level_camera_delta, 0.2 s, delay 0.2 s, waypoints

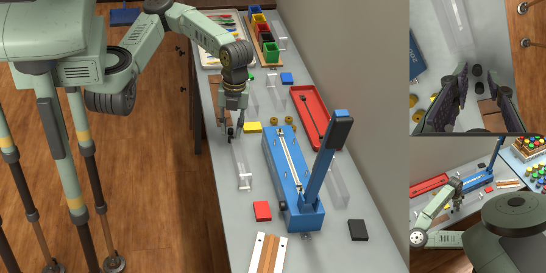R 84 873 1039, -1 100 -4, -99 0 14, 30. Base. Camera 921, 0 66 76, 100 -1 0

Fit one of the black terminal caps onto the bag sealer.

R500521500 B500499500
